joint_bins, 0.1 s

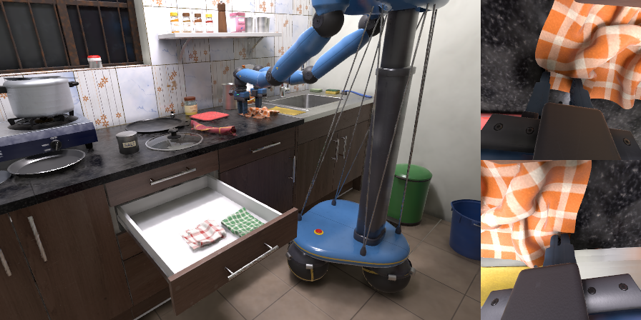R joints -14 44 56 3 -100 -76, 658 -66 818, -1 4 -100, 100 0 -1, 2. L joints -14 48 48 3 -96 -84, 672 62 816, -2 -5 -100, -99 13 2, 32. Torso joints 596. Base. Camera -481 1299 1182, 64 -67 -37, -73 -68 -4

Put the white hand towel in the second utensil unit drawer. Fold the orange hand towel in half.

128 128 128 128 128 128 14 128 129 127 128 129 127 86 128 128 128 128
